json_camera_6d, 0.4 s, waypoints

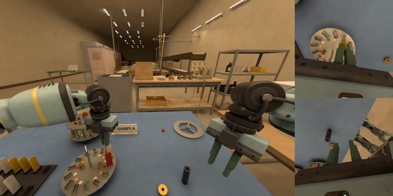R 204 192 280, -24 95 21, 53 31 -79, 28. L -179 185 421, -1 94 34, 98 7 -17, 5. Base. Camera 433, 0 -94 -35
{"right": {"position": [0.204, 0.192, 0.280], "rotation": [0.816, 0.072, 0.574, 0.528, 0.310, -0.790], "gripper": 0.028}, "left": {"position": [-0.179, 0.185, 0.421], "rotation": [0.187, -0.336, 0.923, 0.982, 0.071, -0.174], "gripper": 0.005}, "base": [0.000, 0.000, 0.000]}

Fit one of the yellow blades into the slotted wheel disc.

{"right": {"position": [0.204, 0.192, 0.280], "rotation": [0.816, 0.073, 0.574, 0.528, 0.310, -0.790], "gripper": 0.028}, "left": {"position": [-0.179, 0.188, 0.423], "rotation": [0.187, -0.349, 0.918, 0.982, 0.062, -0.176], "gripper": 0.000}, "base": [0.000, 0.000, 0.000]}
